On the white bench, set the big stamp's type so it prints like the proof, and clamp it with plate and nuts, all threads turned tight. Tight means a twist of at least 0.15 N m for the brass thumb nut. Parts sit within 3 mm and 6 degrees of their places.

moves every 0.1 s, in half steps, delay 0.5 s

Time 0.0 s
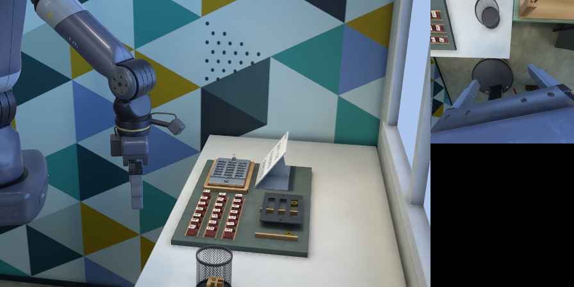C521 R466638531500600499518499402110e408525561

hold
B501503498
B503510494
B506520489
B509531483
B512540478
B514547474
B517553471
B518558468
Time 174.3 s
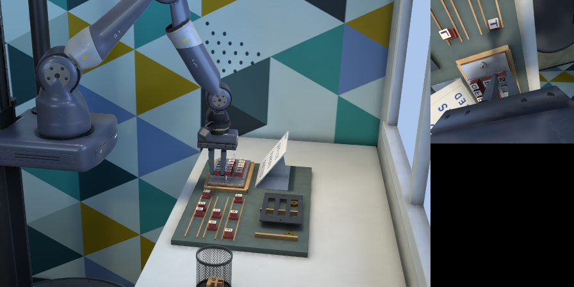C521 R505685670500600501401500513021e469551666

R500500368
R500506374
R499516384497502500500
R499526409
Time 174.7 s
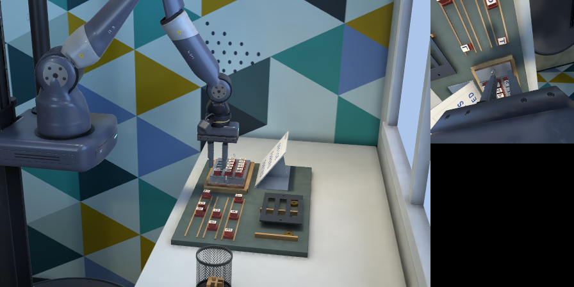C521 R505677659500600501401500513026e464545659

R499534446
R500534475
R499526493
R500516500
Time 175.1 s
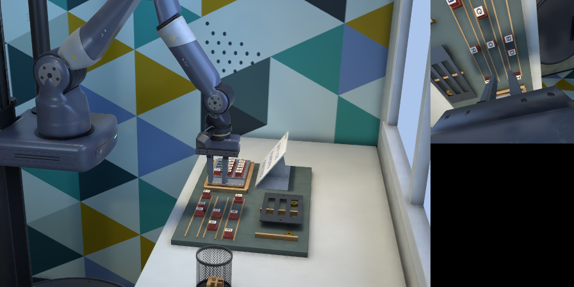C521 R505677631500600501401500513026e463546642

R500508500
R499504501
hold
hold
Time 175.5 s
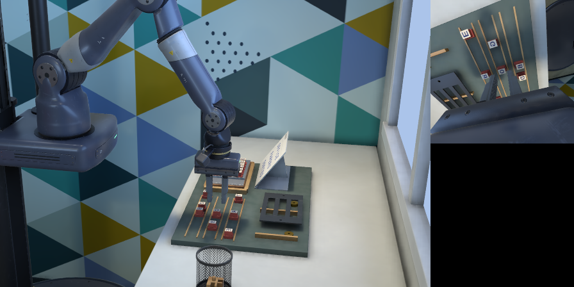C521 R505684617500600500401500514026e466552633

hold
R499500499
hold
hold
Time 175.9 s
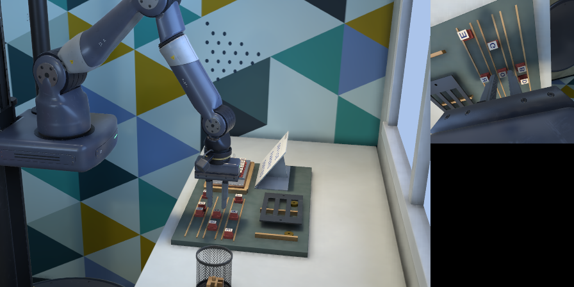C521 R505687617500600500401500514026e467554632

hold
hold
R499498501
hold
hold
R499500501
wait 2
R497506500
R497516500
R499520499
R500518500
R499512501
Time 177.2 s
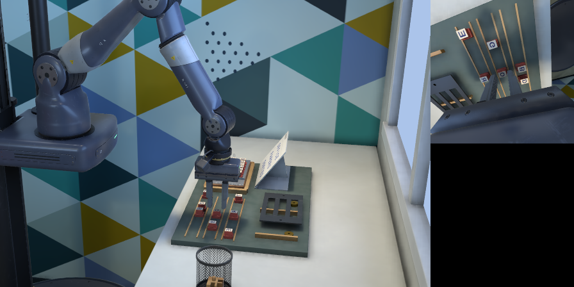C521 R505687618500600500401500514026e467554633

R499506501
hold
hold
R499498499500500500486
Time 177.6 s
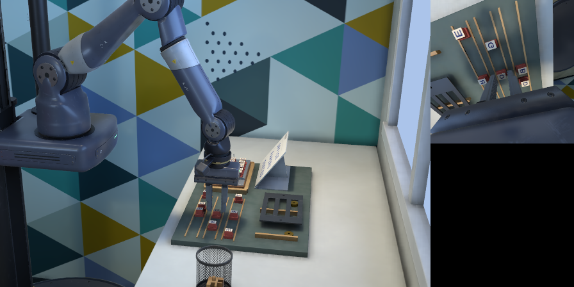C521 R505690618500600500401500514026e469557632

hold
hold
hold
hold
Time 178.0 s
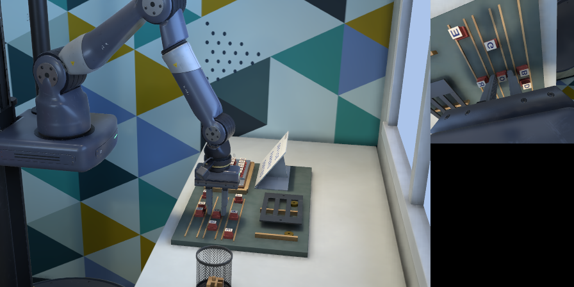C521 R505692618500600500401500514026e470558632

hold
R497482500
R499462504
R499440518
R499430541
R498448579
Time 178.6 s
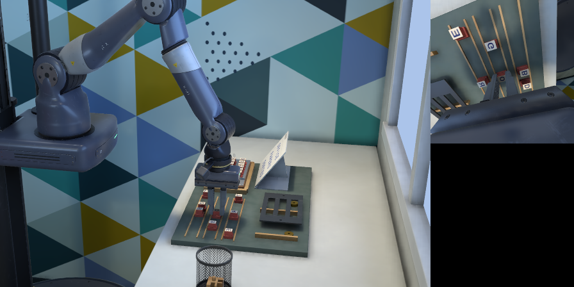C521 R505692618500600500401500514017e469558632

R500474609
R500490620
R498496622
R498500622
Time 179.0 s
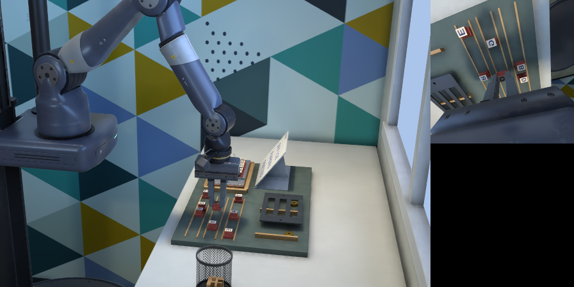C521 R505684619500600500401500514017e466552634

R498500622
R500500609
R500504592
R499514558
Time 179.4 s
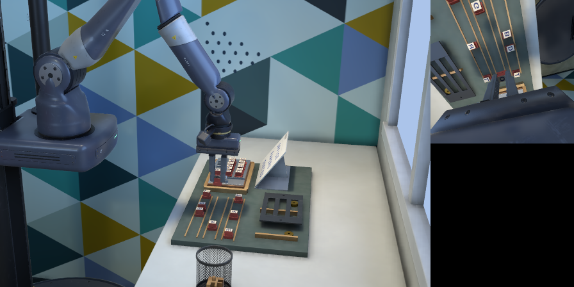C521 R506677640500600499401500514017e464545648

R499522530
R499520510
R499514501
R499510499
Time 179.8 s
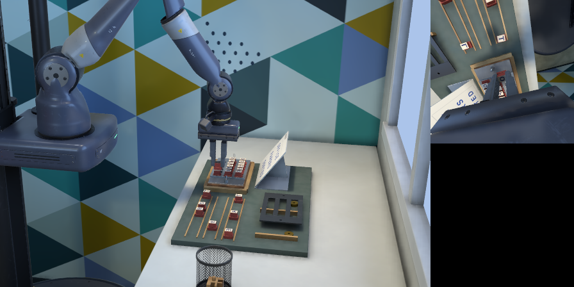C521 R506677667500600499401500514017e464545664

hold
R499502499
hold
hold
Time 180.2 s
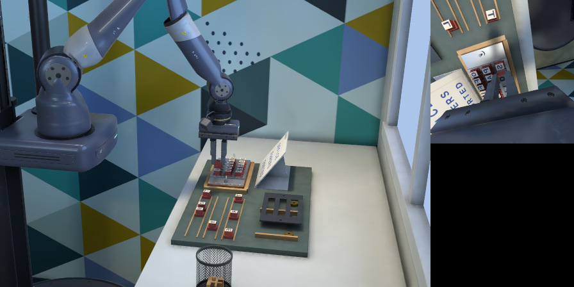C521 R506681675500600500401500514017e466548669

hold
hold
hold
hold
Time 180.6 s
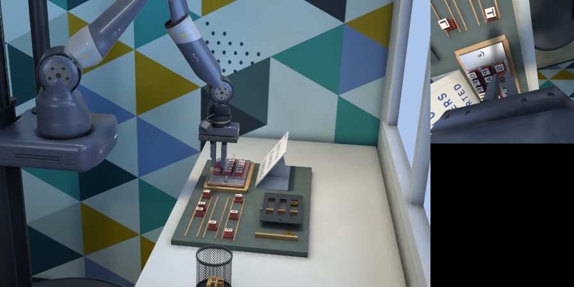C521 R506683675500600500401500514017e467549670

R500502500
R500506500503500500500
R499506499
R499506499
R497506500
R499506499
R499506499
R499504499
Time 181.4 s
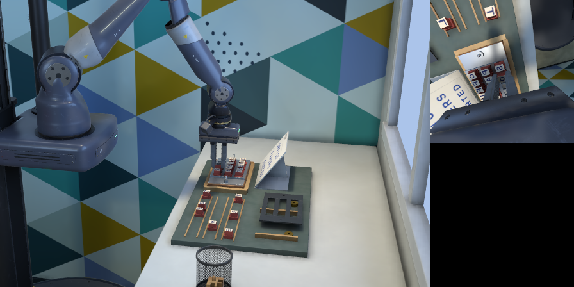C521 R506684676500600501401500514017e467550670

R499502499
R499502499
hold
hold
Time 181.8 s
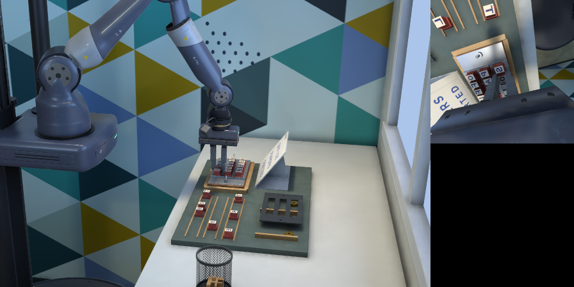C521 R506685676500600501401500514017e468551669

R499498499
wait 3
R499500499500500500510
R499500499500500500504
hold
hold
R499492499
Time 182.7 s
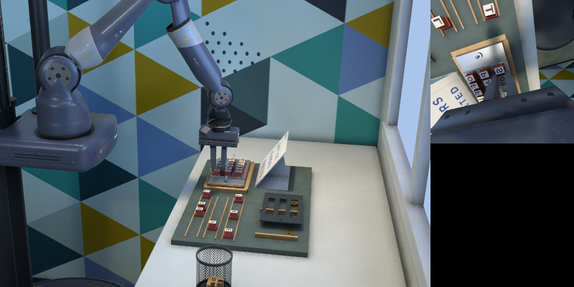C521 R506686675500600501401500514017e469551669

R499478499
R501464487500498500505
R507456459
R512462425500500500500
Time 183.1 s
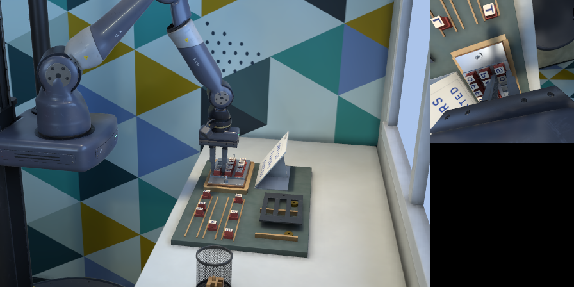C521 R506686675500600501401500514021e469552669

R516478398
R520494382
R521500378499502499500
R521500378
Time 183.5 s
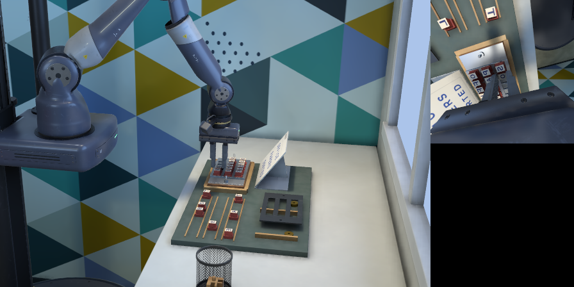C521 R506682674500600501401500514022e467549669

R521500375
R520506380
R517518397
R513528421
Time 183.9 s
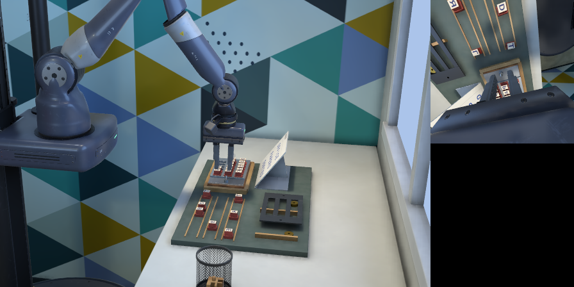C521 R510677654500600501401500514026e465546656

R507534456
R501532482497500500500
R501522496
R500512500
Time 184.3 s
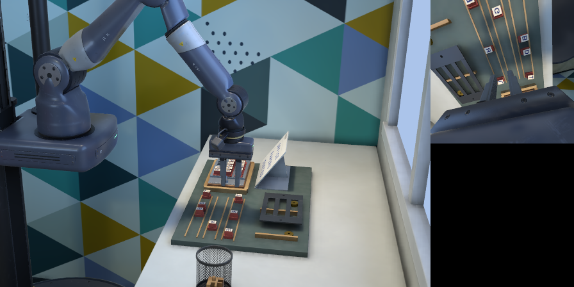C521 R515677627500600501401500515026e466550640

R499506501
R497504503
hold
R497500500
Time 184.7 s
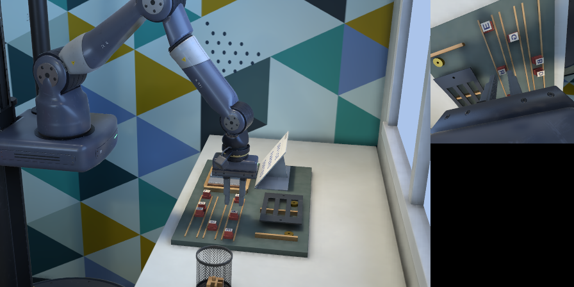C521 R516684616500600500401500514026e470558633

R499500499
hold
hold
R497506500
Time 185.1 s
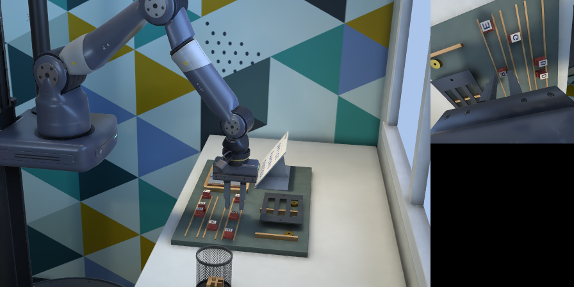C521 R517686616500600500401500514026e471559633

R497516500
R497520500
R499518499
R499512499
R497506500
hold
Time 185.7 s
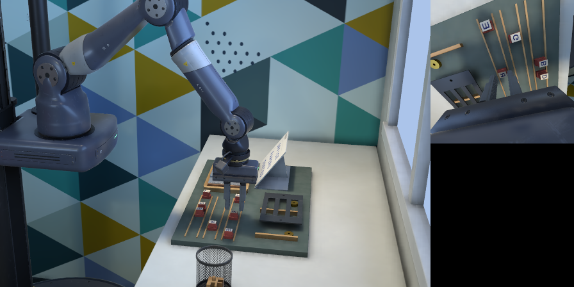C521 R517687616500600500401500514026e471560633

hold
R500498500500500500486
hold
hold
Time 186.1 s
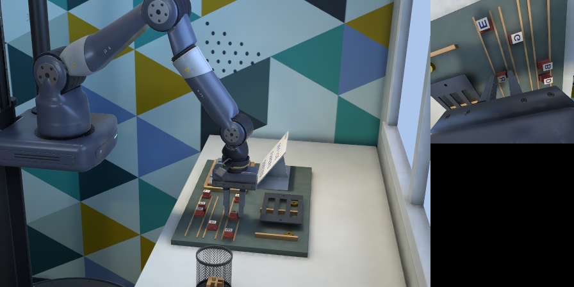C521 R516692616500600500401500514026e473563632

hold
hold
hold
R497482500
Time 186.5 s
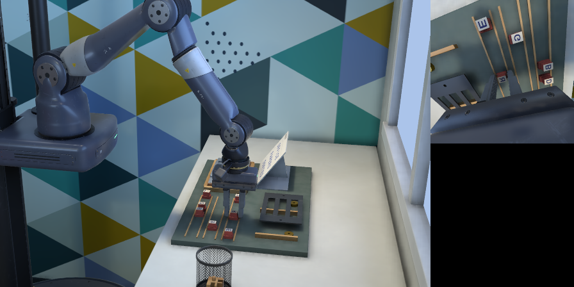C521 R516692616500600500401500514021e473563632

R499462501500496500500
R497444511500470500500
R495436526500438500500
R489448548500414500500
R485470567501402501500
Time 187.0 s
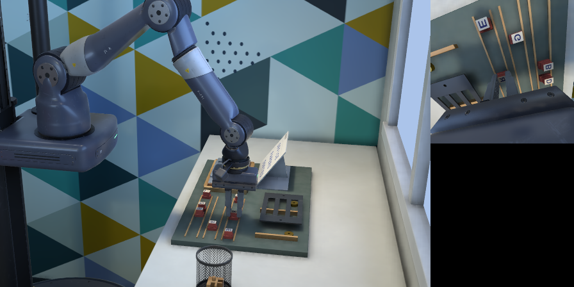C521 R516691616500600500401500514017e473563632

R487486577500396500500
R487494579501394499500
R485498581503394500500
R485498581501394501500
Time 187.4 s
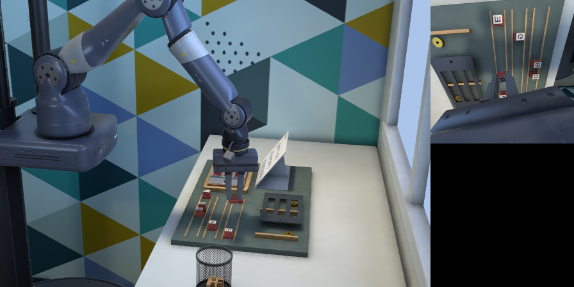C521 R516680620500600499401500483017e468555635

R485498581500396500500
R487498579500396500500
R487500579501396499500
R484500579501396499500
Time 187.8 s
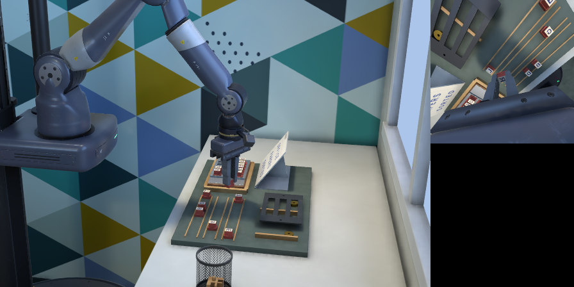C521 R513677636500600500443500418017e466549645

R485498578500396500500
R485498578501396501500
R487502574501402501500
R488506564501412499500
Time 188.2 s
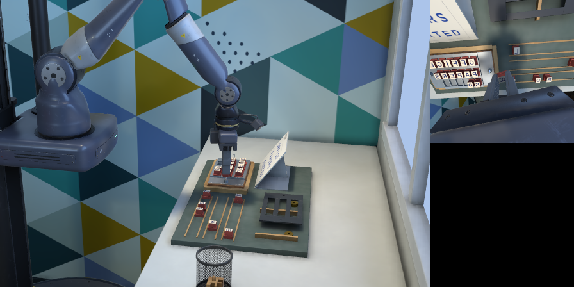C521 R511677654500600499519499402017e466547655

R491514544501434499500
R495520523500456500500
R499518507500478500500
R499514501
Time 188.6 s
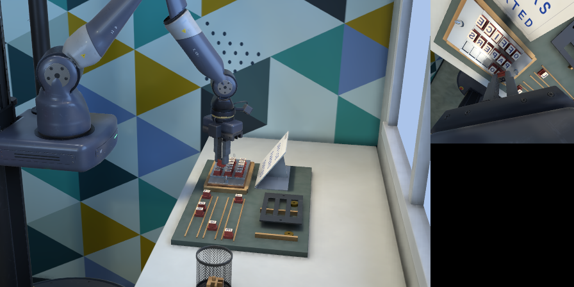C521 R508677672500600500582500443017e465546666

R499508499
R499504499
R499502499
R499502499
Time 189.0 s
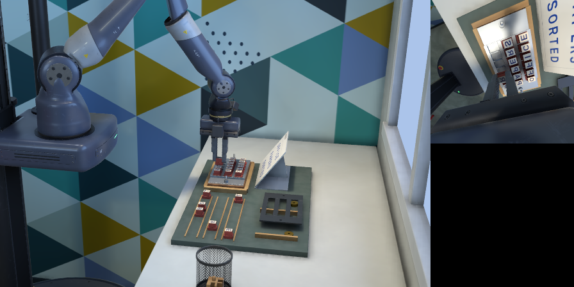C521 R506681680500600499599500485017e465548672

hold
hold
hold
hold
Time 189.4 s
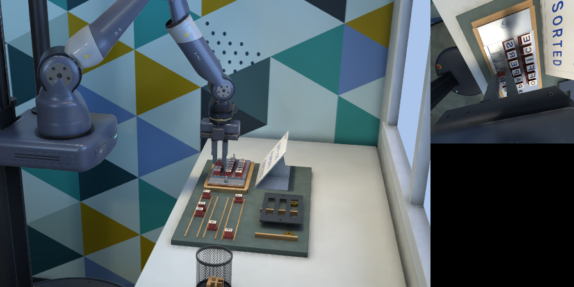C521 R506683680500600500599500485017e467550673

hold
R499500499500498500500
R499504499
R497508500499498501500
R497506500
R500504500
R500506497
R499506499
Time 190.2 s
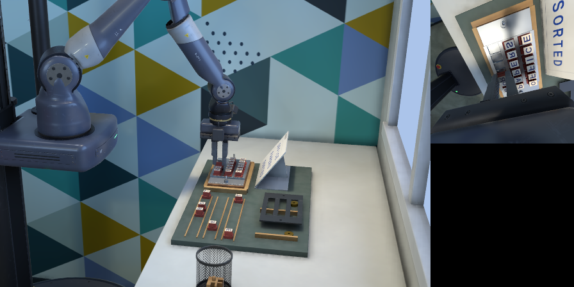C521 R506683680500600500599500486017e467550673

R499504499
R499504499
hold
R499502499
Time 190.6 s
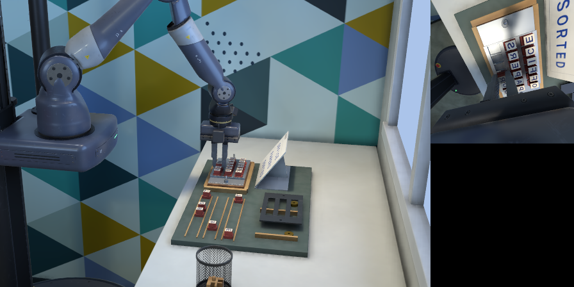C521 R506685681499600499599501487017e468551673

hold
hold
R499498499
hold
